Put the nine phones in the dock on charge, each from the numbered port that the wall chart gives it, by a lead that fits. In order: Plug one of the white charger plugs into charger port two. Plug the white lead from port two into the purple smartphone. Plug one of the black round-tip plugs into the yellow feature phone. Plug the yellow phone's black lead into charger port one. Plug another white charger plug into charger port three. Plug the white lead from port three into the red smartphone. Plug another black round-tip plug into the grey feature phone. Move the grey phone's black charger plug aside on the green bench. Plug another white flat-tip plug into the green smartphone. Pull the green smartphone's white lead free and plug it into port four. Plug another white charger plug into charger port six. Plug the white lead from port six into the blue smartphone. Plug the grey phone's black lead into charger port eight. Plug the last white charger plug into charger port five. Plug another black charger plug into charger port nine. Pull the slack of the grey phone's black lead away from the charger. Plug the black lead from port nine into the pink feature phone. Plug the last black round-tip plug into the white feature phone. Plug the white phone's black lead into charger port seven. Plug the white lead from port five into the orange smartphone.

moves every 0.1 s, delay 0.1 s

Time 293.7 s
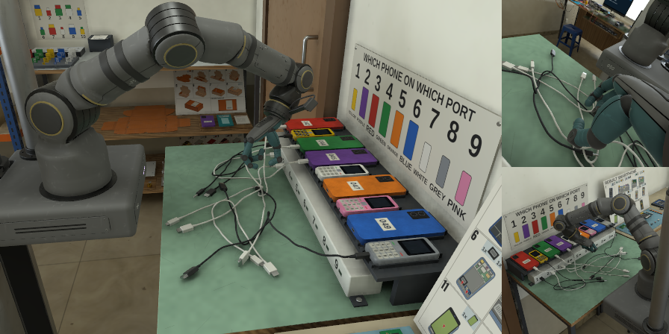C527 R508608442512593465405501469014t515521591i514558592m506536562e469537425

R501517475500525500500
R501516477500524500500e506515481
R500514479500522500500e505515481
R500511484500516500500
hold
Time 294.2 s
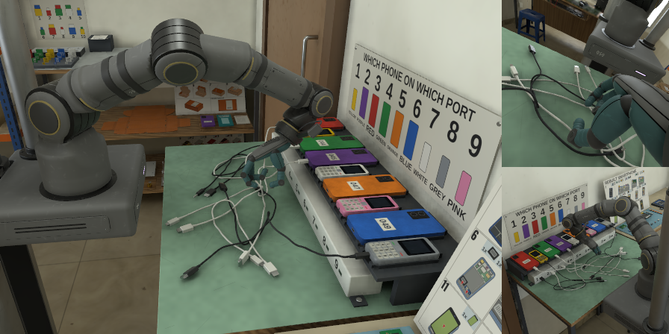C527 R508615432500593462400500502014t515521591i514558592m506536562e471543418

R500503496500504500500
hold
hold
hold
R498509496500500498500
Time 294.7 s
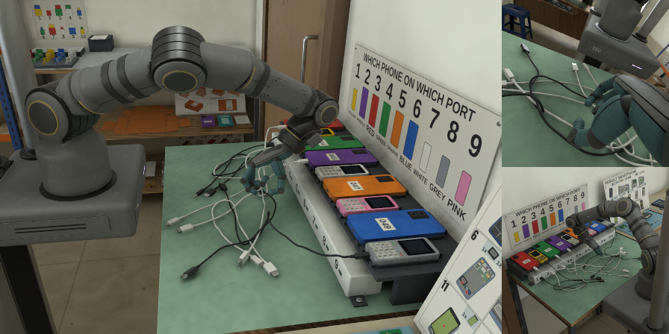C527 R508616431497593463400500508014t515521591i514558592m506536562e471543417

R497518492500500496500
R496523490500501496500
R497522491500501497500
R498519493
R499516495500500499500
